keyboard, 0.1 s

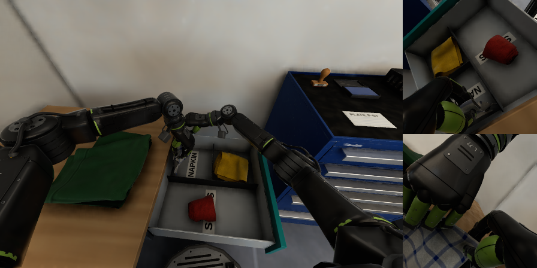R -80 496 478, -52 85 4, -85 -53 6, 0, tips 15 43 122, 19 58 126, 4 57 125, -13 51 122, -28 52 109. L -99 492 365, -48 88 3, -88 -48 6, 0, tips 17 -46 122, 22 -60 125, 4 -60 125, -12 -55 122, -28 -57 109. Base. Head -6 46. Camera 1303, 0 72 69, 100 0 0

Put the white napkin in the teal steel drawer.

R> a1 f3 j1 L> a1 f4 w1
